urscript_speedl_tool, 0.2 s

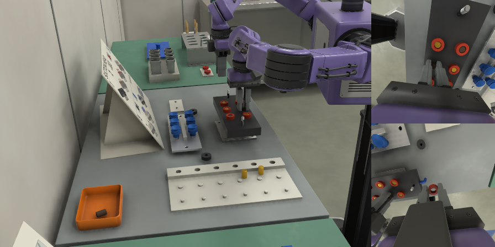R 102 449 1308, -1 100 0, -10 0 99, 25. L 157 506 1131, 0 100 0, -100 0 -9, 13. Base. Camera 595, -2 44 90, 100 5 0

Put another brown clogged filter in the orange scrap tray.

speedl(in_tool([0.000, 0.000, 0.000, 0.00, 0.00, 0.00]), a=5) # right
rq_move(203) # right
speedl(in_tool([0.000, 0.002, -0.034, 0.00, 0.00, 0.00]), a=5) # left
rq_move(234) # left
set_base([0.000, 0.000, 0.00])
